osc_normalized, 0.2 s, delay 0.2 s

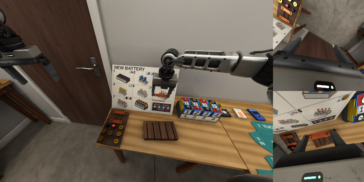R 459 -211 177, 0 1 -100, -32 -95 -1, 75. L 490 320 322, 0 0 -100, 0 100 0, 110. Base. Camera 122 -15 536, 73 -13 -67, -17 -98 0

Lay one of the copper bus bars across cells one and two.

[-0.006, -0.347, 0.019, 0.002, -0.001, 0.014, -0.19, 0.000, 0.000, 0.000, 0.000, 0.000, 0.000, -1.00, 0.000, 0.000, 0.000]
